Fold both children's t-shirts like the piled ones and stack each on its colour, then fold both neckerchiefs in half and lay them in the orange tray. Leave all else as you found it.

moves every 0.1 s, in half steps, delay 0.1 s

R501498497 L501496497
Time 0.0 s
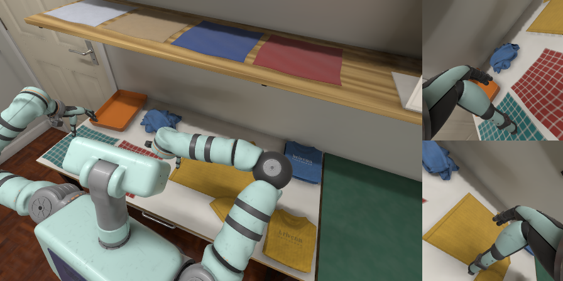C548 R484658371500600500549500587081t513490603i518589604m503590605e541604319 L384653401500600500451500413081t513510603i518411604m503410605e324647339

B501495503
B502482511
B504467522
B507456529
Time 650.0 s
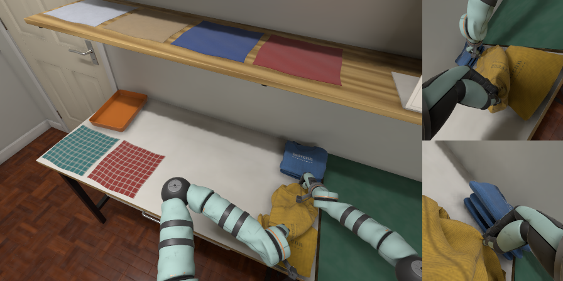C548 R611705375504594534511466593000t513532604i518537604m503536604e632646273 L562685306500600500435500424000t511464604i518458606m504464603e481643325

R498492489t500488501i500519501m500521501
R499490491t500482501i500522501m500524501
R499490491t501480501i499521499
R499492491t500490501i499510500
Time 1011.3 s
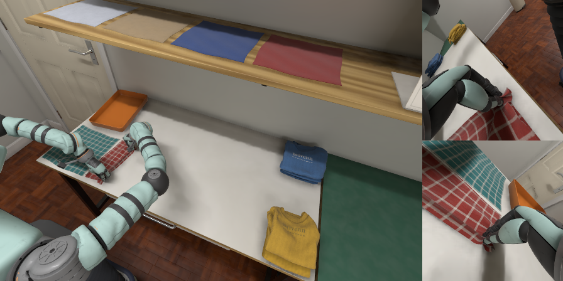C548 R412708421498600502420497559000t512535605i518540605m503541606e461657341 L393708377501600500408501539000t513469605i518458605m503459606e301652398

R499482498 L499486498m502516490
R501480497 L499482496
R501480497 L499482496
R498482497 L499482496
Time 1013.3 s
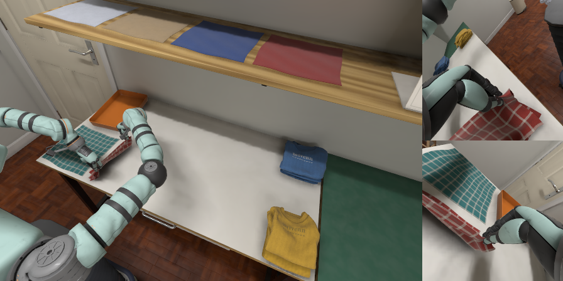C548 R409691423498600502420497559000t512536605i518540605m503541606e460648343 L389691378501600500408501539000t513469605i518458605m503459606e296642397

R496468501 L496468498
R497468499 L496468498
R497466499 L497468499e501476497
R497468499 L496468501e498476497
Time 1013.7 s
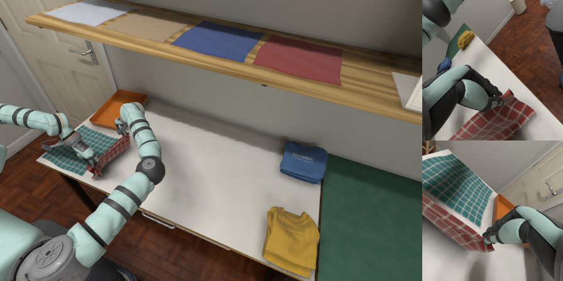C548 R407683423498600502420497559000t512536605i518540605m503541606e458644344 L388683378501600500408501539000t513469605i518458605m503459606e295637396

R496468498 L494468499e501488497
R496466498 L496468498
R497468499 L496468498
R497468499 L497468499
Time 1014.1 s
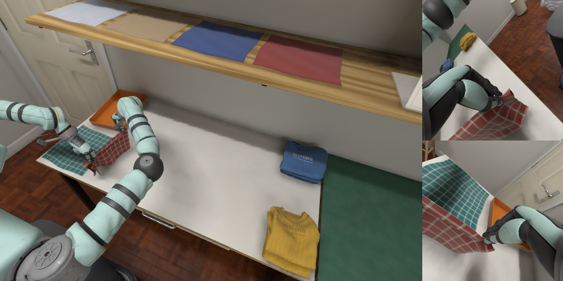C548 R407677423498600502420497559000t512536605i518540605m503541606e458641344 L387678379501600500408501539000t513469605i518458605m503459606e294634396

R497468499e489480505 L497468499
R497468499 L496468498
R496468498 L496470498
R498480497 L499480498
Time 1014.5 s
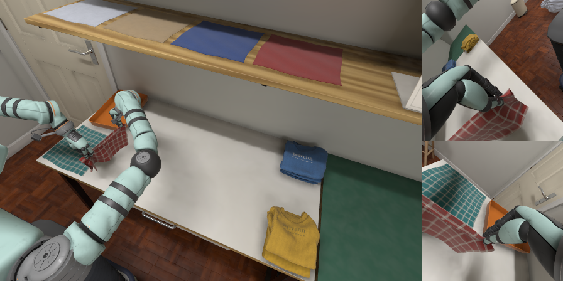C548 R406671424498600502420497560000t512536605i518540605m503541606e456637345 L387671379501600500408501539000t513469605i518458605m503459606e293631395

R501492497
Rt508544472
hold
hold
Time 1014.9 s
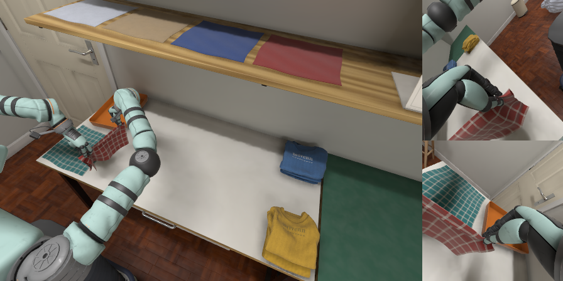C548 R406669424498600502420498559000t512536605i518540605m503541606e456635345 L387670379501600500408501539000t513469605i518458605m503459606e293630395

hold
hold
hold
B501502501
B505509503
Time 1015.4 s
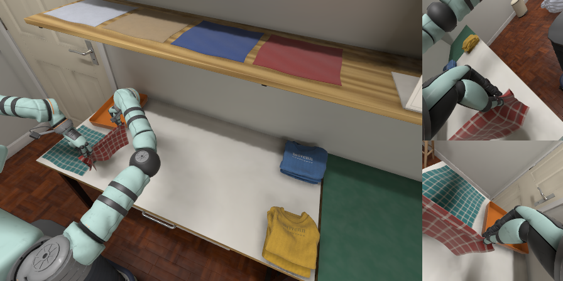C548 R406669424498600502420497559000t512536605i518540605m503541606e455635345 L387670379501600500408501539000t513469605i518458605m503459606e293630395

B511520507
B517530511
B521538514
B525545516
